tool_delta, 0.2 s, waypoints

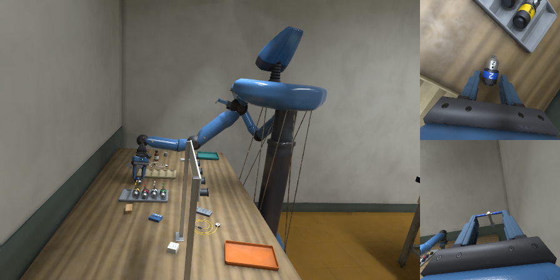R 108 188 2118, -95 -27 -15, -15 1 99, 53. L -379 624 1341, -1 94 -33, -83 -19 -53, 44. Base. Camera 664, 2 25 97, 100 -10 0

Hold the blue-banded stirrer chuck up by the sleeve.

R500501500499500500490 L500500509500500500500 B500500500
